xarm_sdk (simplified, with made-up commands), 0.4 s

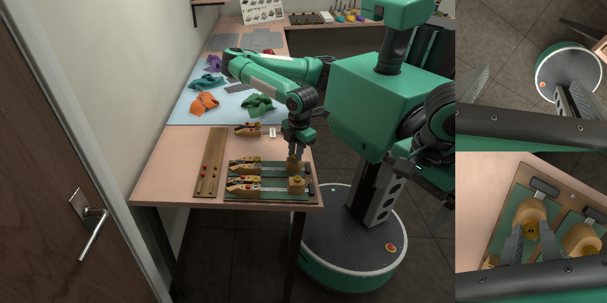R 395 26 899, 1 0 -100, -15 99 0, 22. L 398 399 1058, 0 0 -100, 0 -100 0, 110. Base. Camera 828 599 1492, -25 -74 -63, -93 37 -7
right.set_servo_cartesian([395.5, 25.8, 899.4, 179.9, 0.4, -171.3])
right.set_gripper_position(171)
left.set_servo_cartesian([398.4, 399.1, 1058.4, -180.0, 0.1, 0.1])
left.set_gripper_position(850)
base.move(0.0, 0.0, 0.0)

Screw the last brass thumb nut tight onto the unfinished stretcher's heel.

right.set_servo_cartesian([394.5, 25.5, 897.6, 179.7, -0.2, -227.2])
right.set_gripper_position(7)
left.set_servo_cartesian([398.4, 399.3, 1058.1, -179.9, 0.1, 0.1])
base.move(-0.1, 0.1, 0.0)
